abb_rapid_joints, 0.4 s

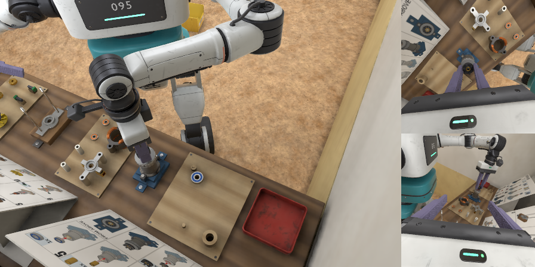R joints -21 59 53 118 -42 91 -57, 304 -285 223, 20 91 -36, 98 -17 11, 128. L joints 103 11 -89 84 -77 95 1, 450 0 119, 0 0 -100, -96 -29 0, 32. Torso joints 254. Camera 842 119 788, -53 3 -85, 14 99 -6
T_ROB_R: MoveAbsJ [-21.2,59.4,53.4,118.5,-41.7,90.6,-57.0], vmax, fine, tool0;
T_ROB_R: g_MoveTo 128.0;
T_ROB_L: MoveAbsJ [103.0,11.1,-88.8,84.4,-77.4,94.9,0.6], vmax, fine, tool0;
T_ROB_L: g_MoveTo 32.3;
Set_torso [254.2];

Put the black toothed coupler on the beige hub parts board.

T_ROB_L: MoveAbsJ [106.0,11.1,-92.8,84.5,-74.2,91.9,50.5], vmax, fine, tool0;
T_ROB_L: g_MoveTo 0.0;
